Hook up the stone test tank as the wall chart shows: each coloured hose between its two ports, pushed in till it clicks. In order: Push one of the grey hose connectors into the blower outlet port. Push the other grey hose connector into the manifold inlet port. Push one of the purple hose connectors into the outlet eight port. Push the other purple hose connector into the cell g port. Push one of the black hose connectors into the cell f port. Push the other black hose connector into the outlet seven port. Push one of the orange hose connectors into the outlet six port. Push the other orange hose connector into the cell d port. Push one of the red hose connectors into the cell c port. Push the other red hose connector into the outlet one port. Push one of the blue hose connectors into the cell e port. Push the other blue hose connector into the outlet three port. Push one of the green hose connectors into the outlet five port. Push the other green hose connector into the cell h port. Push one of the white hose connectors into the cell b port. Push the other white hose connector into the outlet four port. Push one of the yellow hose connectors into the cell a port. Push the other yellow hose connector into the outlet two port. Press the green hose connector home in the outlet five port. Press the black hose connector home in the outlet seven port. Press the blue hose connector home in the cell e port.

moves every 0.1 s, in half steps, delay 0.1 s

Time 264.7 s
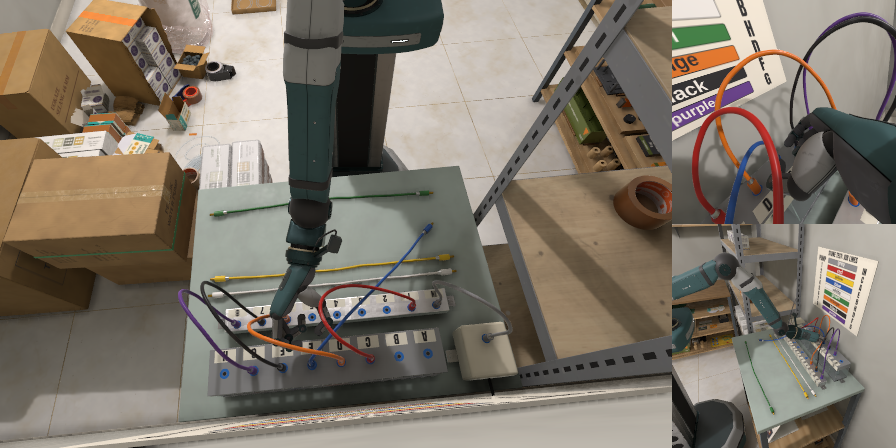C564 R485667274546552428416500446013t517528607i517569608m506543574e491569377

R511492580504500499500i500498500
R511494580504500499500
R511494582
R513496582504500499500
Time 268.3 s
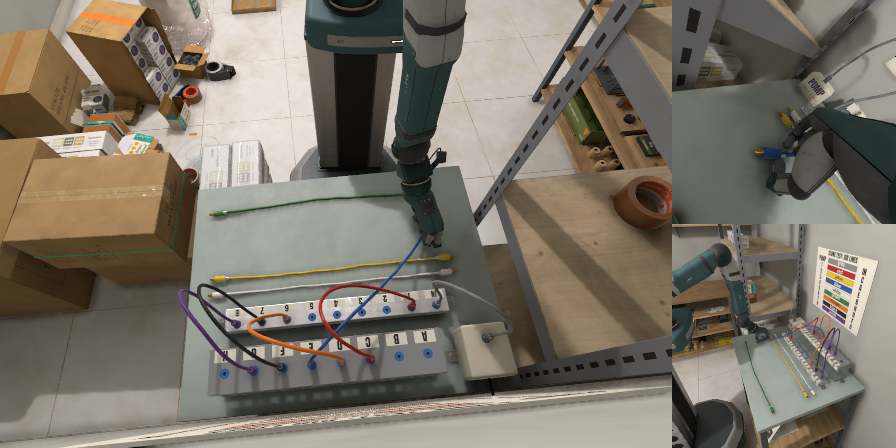C564 R546706341499600495537496407011t517528607i517566608m506543574e528566381

hold
hold
R500500500t500501500i500497500
Rt500504500i501495500
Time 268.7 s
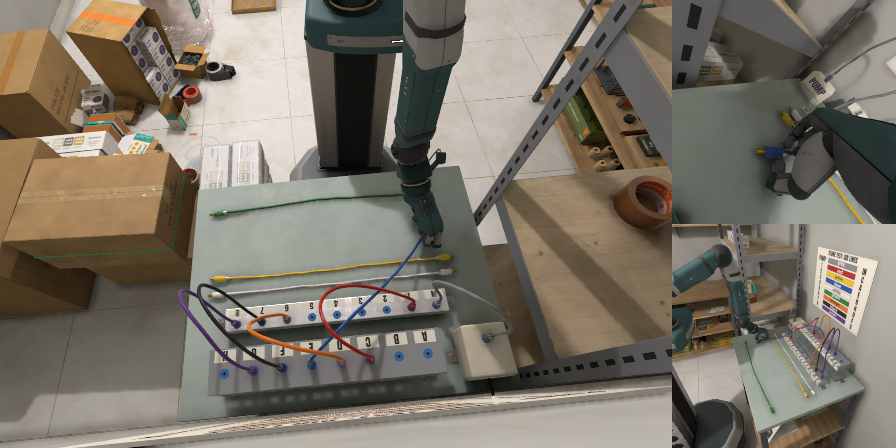C564 R546706341499600495537496407011t517528607i517565608m506543574e528567381

Ri501495500
Rt500504500i501495500
Ri500495500
Rt500502500i500495500
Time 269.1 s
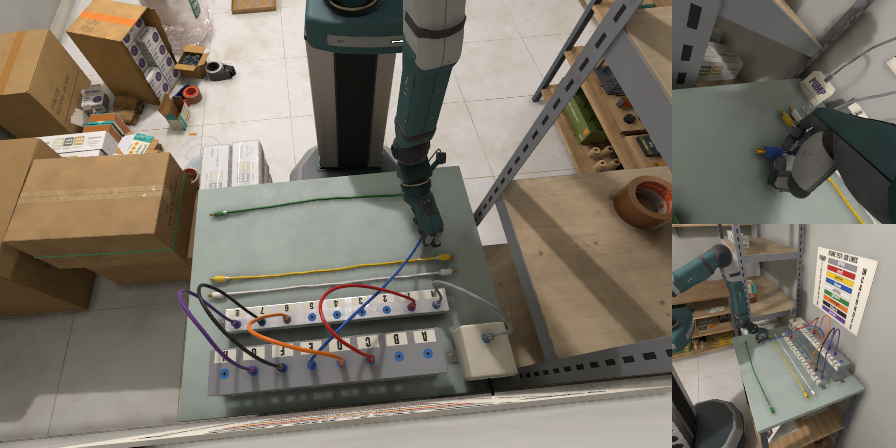C564 R546706341499600495537496407004t517533607i518559608m506543574e528567381

Rt500497500i500494500
Rt501502498i501496498
Rt501508496i502493495m500500497
Ri501495496
